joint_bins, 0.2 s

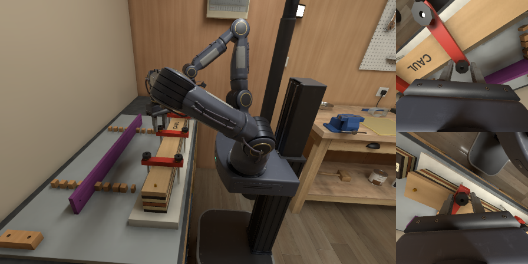R joints -27 6 -22 125 -22 53 164, 329 -220 186, 0 0 -100, -57 82 0, 41. L joints 5 55 59 92 -59 82 -149, 446 -1 187, 0 0 -100, 62 78 0, 41. Torso joints 587. Base. Camera 255 778 590, 2 -88 -47, -100 -4 4

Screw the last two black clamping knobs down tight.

118 128 117 128 129 128 49 95 123 122 118 128 136 123 205 95 127 128 128 128
